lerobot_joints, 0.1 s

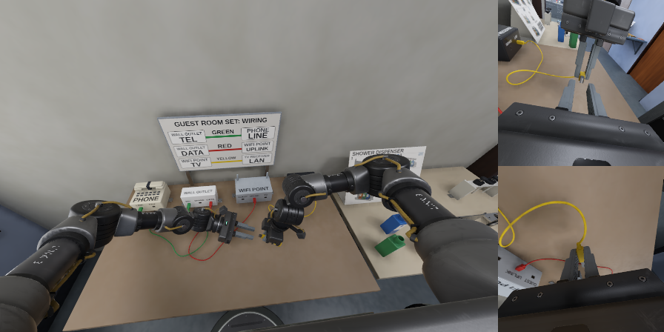R joints 71 27 -103 116 -61 -27 95, 400 -105 959, 7 26 -96, -97 26 0, 12. L joints 60 21 -115 80 2 35 -130, 417 -46 965, -25 -93 -26, -97 26 1, 23. Torso joints 922. Base. Camera 132 -8 1621, 71 -7 -70, -10 -99 0
{"right_j1.pos": 70.8, "right_j2.pos": 27.4, "right_j3.pos": -103.0, "right_j4.pos": 115.6, "right_j5.pos": -60.5, "right_j6.pos": -27.0, "right_j7.pos": 94.8, "right_grip.pos": 11, "left_j1.pos": 59.7, "left_j2.pos": 21.4, "left_j3.pos": -114.7, "left_j4.pos": 80.2, "left_j5.pos": 2.5, "left_j6.pos": 34.7, "left_j7.pos": -130.4, "left_grip.pos": 21, "t1.pos": 922.1, "forward.pos": 0.0, "left.pos": 0.0, "turn_left.pos": 0.0}

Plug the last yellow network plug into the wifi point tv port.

{"right_j1.pos": 70.9, "right_j2.pos": 27.5, "right_j3.pos": -103.0, "right_j4.pos": 115.6, "right_j5.pos": -60.5, "right_j6.pos": -27.0, "right_j7.pos": 94.8, "right_grip.pos": 0, "left_j1.pos": 59.3, "left_j2.pos": 19.7, "left_j3.pos": -114.7, "left_j4.pos": 80.2, "left_j5.pos": 2.3, "left_j6.pos": 32.5, "left_j7.pos": -130.7, "left_grip.pos": 21, "t1.pos": 922.1, "forward.pos": 0.0, "left.pos": 0.0, "turn_left.pos": 0.0}
